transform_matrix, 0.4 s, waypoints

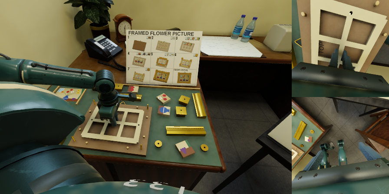R 373 -185 1047, 0 0 -100, 0 -100 0, 110. L 304 374 794, 1 0 -100, -87 -49 0, 13. Base. Head 37 43. Camera 95 50 1272, 58 44 -68, 61 -80 0
right matrix: 1.000 0.000 -0.001 0.373 0.000 -1.000 0.000 -0.185 -0.001 0.000 -1.000 1.047; gripper: 0.110
left matrix: 0.491 -0.871 0.005 0.304 -0.871 -0.491 -0.001 0.374 0.004 -0.004 -1.000 0.794; gripper: 0.013
base: 0.000 0.000 0.000
head: 0.650 0.750

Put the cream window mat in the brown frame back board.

left matrix: 0.490 -0.872 0.006 0.304 -0.872 -0.490 -0.002 0.375 0.004 -0.005 -1.000 0.786; gripper: 0.000
head: 0.648 0.750
